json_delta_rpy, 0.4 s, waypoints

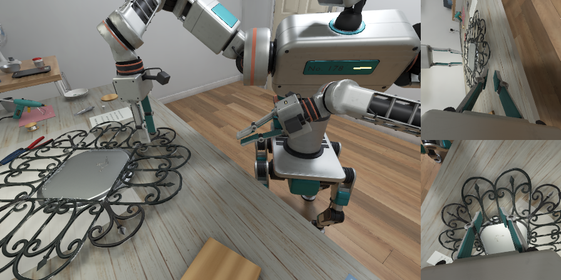R 489 -573 156, 1 0 -100, 99 12 1, 50. L 438 -290 119, 4 -87 -50, 0 50 -87, 17. Camera 962 -273 479, -80 -19 -57, -19 98 -6

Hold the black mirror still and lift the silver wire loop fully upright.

{"right": {"position": {"x": -1.9, "y": 1.3, "z": 2.4}, "rotation": {"roll": 0.0, "pitch": 0.5, "yaw": -0.7}}, "left": {"position": {"x": 0.2, "y": 0.2, "z": 0.2}, "rotation": {"roll": 0.2, "pitch": 0.0, "yaw": 0.3}}}
